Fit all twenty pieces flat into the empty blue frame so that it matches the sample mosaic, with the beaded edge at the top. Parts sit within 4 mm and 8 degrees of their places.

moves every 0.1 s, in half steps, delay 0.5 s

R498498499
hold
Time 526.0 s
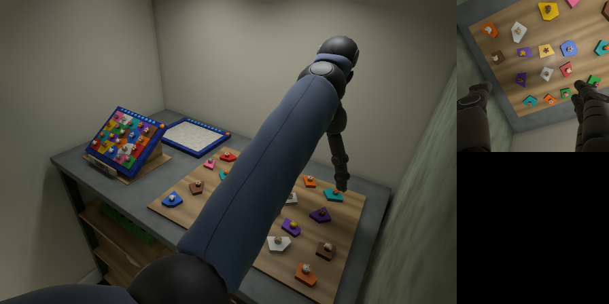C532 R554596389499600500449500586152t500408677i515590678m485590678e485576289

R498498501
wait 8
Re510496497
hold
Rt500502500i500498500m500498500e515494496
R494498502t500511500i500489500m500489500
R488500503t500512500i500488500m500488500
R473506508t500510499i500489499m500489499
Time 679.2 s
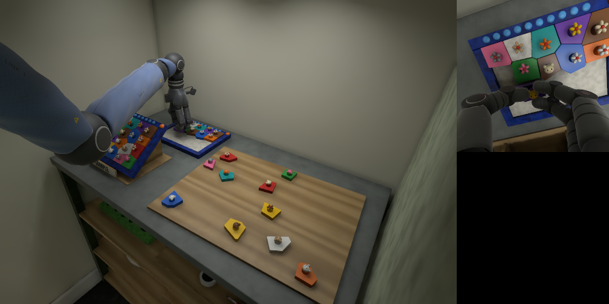C532 R451630501500600500556500417004t500483659i515509660m485509660e419572377

R499506498
R499504498
R500502500
R500502500
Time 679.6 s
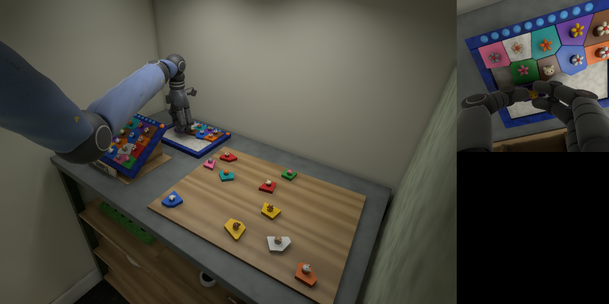C532 R452631501499600499557500418004t500483659i515509660m485509660e419571377

R500500500
hold
hold
hold
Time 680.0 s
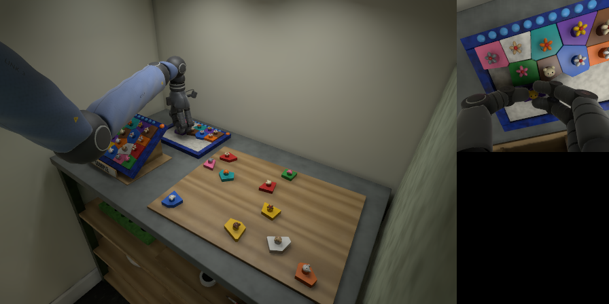C532 R452633501499600499557500418004t500483659i515509660m485509660e419571378

hold
hold
hold
Rt500501499i500499499m500499499
Rt500499500i500499500m500499500
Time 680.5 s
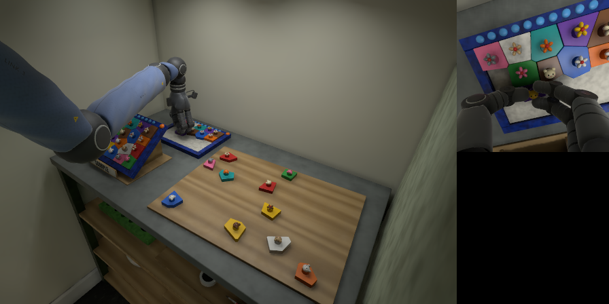C532 R452634501499600499557500418004t500482659i515509660m485509660e419571378

Rt500498500i500502500m500502500
Rt500497500i500503500m500503500
Rt500496500i500505500m500505500
Ri500504500
Rt500500499i500505500m500506500
Rt500503500i500504500m500504500
Rt500503500
hold
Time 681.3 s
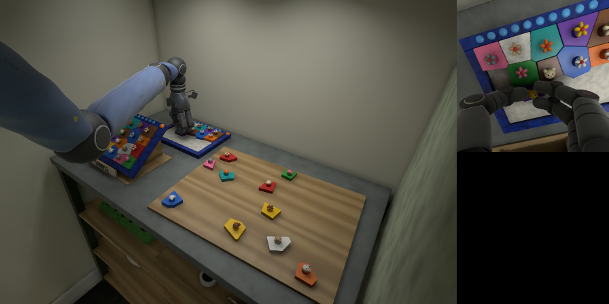C532 R452634501499600499557500418010t500479659i515512660m485512660e419571378

hold
R498494499
R498490499
R499482498
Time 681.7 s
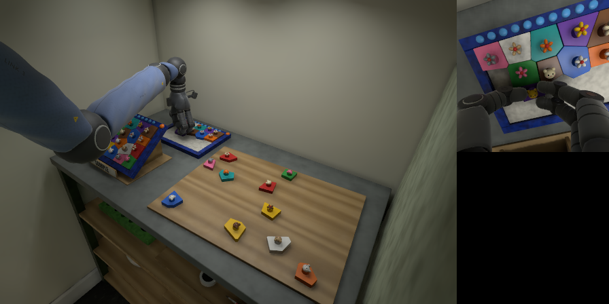C532 R452634501499600499557500418014t500481659i515517660m485517660e419571378

R501474496500498500500
R502466493500494500500
R506466486500486500500
R516470475500474500500
R526478459500460500500
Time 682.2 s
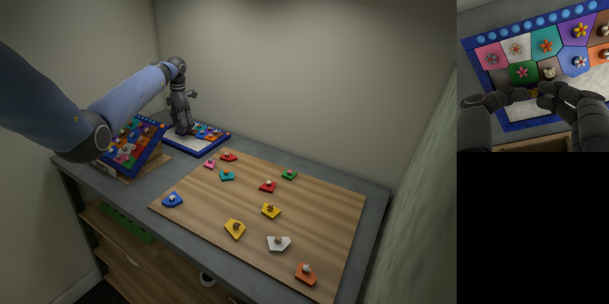C532 R452632501499600499557500418014t500481659i515517660m485517660e419571378

R538488443500444500500
R546498428500428500500
R552500420500418500500e493532448
R555498415498414501500
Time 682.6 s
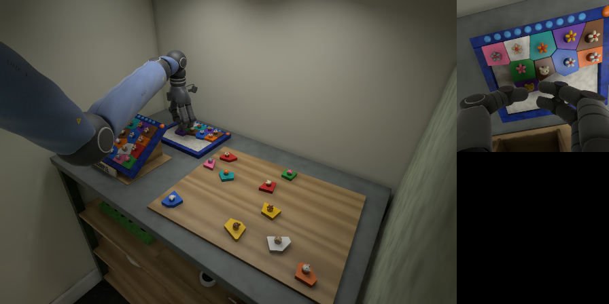C532 R454626499500600499566500425014t500481659i515517660m485517660e422573375

R556496415498412501500
R556498415498412501500
R556498415498412501500
R556498415498412501500
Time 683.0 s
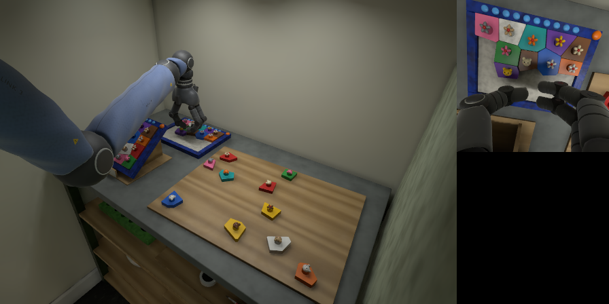C532 R466625482500600500597500475014t500481659i515517660m485517660e423580362

R559498416500414500500
R556498415499414498500
R556496415498412499500
R557496417498412499500e485500506
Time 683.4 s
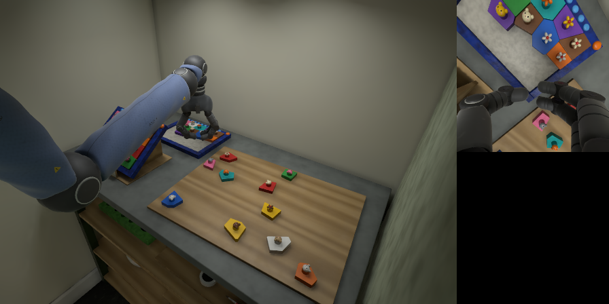C532 R477625466499600500595501532014t500481659i515517660m485517660e419585353

R557496417498412499500
R557496417498412499500
R557496417498412499500
R557496417498412499500
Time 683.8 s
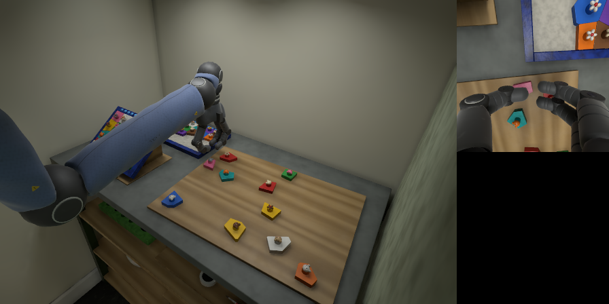C532 R490625447500600501555500583014t500481659i515517660m485517660e414588348

R559494416498412499500
R556494419498416499500
R551496425498420499500
R550496427498422499500e526496503
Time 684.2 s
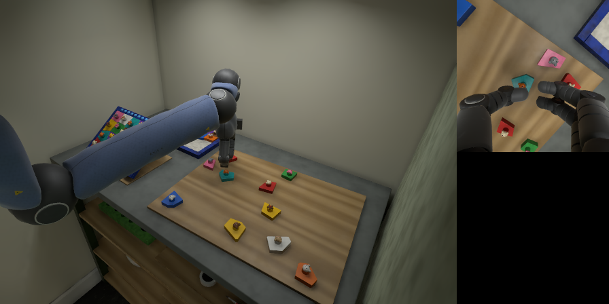C532 R502625429500600501492499600014t500481659i515517660m485517660e409587351

R550494429498424499500e532502489
R550494429498424499500e535502484
R547498432498428499500e534500488
R542504438499434498500e535500490
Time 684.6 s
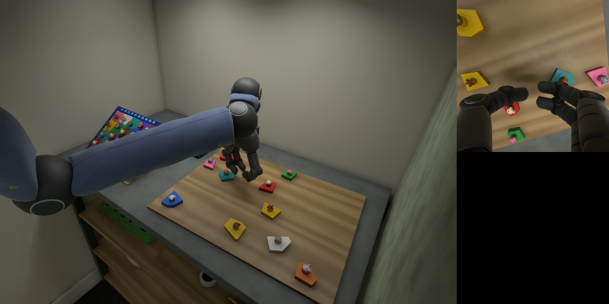C532 R515625411500600501434499575014t500481659i515517660m485517660e409585356

R532510451500448500500e530504481
R523512464499464498500e525510470
R514508477499478498500e519510472
R505504488499488498500e514506483
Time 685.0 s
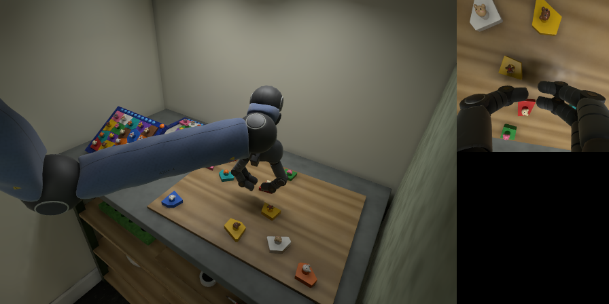C532 R527626394500600500402500522014t500481659i515517660m485517660e414585354

Re510502491
R497498497
hold
hold
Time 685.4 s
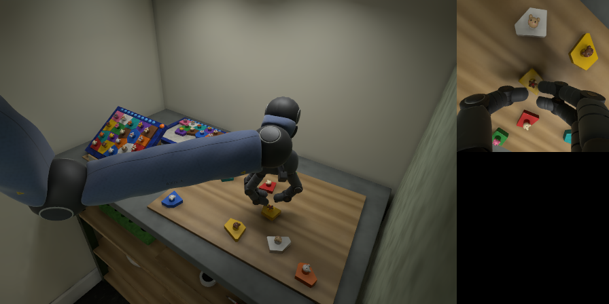C532 R531628388500600500400500498014t500481659i515517660m485517660e418586351

hold
R497504497t500497500i500503500m500503500
R494510495
R494518495
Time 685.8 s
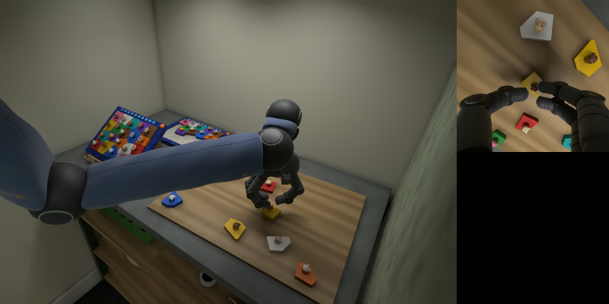C532 R532629387500600500400500497014t500481659i515517660m485517660e418587350

R495522497
R498520499
R498512499
R498504499500500500500
R498500499
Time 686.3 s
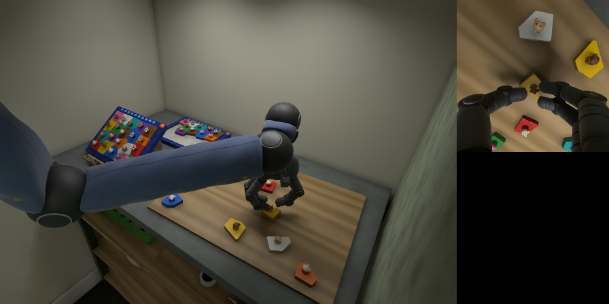C532 R531632386500600500400500497019t500478659i515520660m485520660e418588348

Rm500501500
hold
Ri500501500
hold
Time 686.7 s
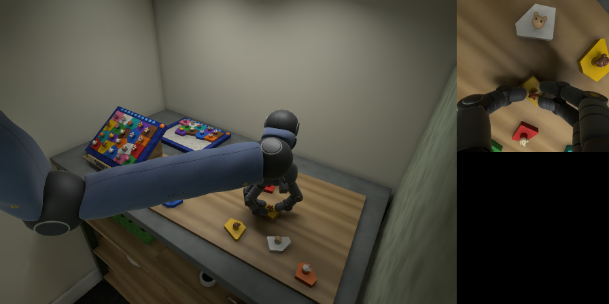C532 R531635386500600500400500497019t500478659i515520660m485520660e418589345

hold
R498500499t500505500i500496500m500496500
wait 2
Rt500500501i500496501m500496501
Rt500498501i500496501m500496501
Ri500496501m500496501
Rt500498500i500495500m500495500
Ri500495500m500495500
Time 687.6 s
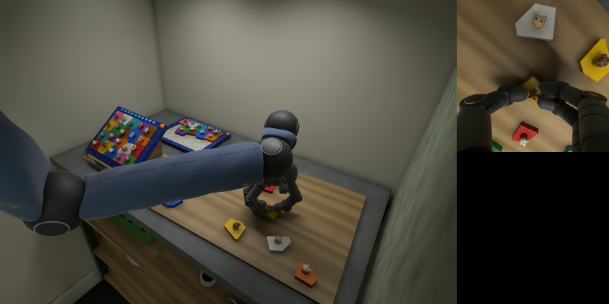C532 R531635386500600500400500497013t500482658i515517659m485517659e419589345

Ri500495500m500495500
Ri500496500m500501500
Rt500503500i500501500m500500499
Rt500504499i500500499m500499499
hold
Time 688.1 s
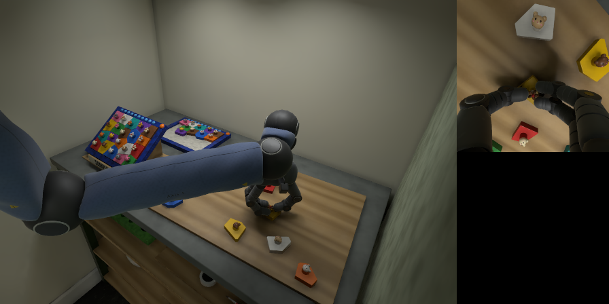C532 R531635386500600500400500497008t500481658i515512660m485512660e418589345

R498498499t500503499i500498499m500497499
R498496499i500498500
hold
R498494499
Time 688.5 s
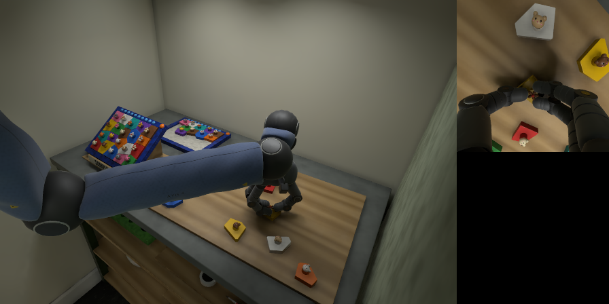C532 R531635386500600500400500497005t500482658i515509659m485510659e419589345

R498486499
R498478499
R498472499
R496470501
R493468506500498500500
R488466516500494500500e500496508
R479468529500490500500e497500503
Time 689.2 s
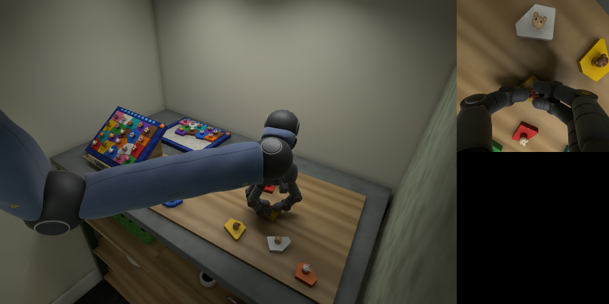C532 R531633386500600500400500497004t500482658i515509660m485510659e418588346

R465478545500482500500
R453488566500476500500
R441494584500470500500
R432496597500466500500
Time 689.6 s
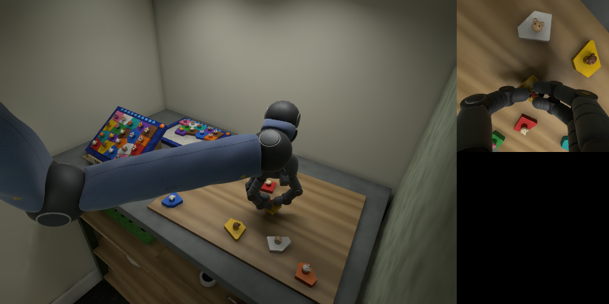C532 R530627388500600500400500495004t500482658i515509660m485510659e417587350

R430496602500464500500e486494515
R428496604500462500500e492500502
R428496602500462500500e495496510
R428498602502462501500
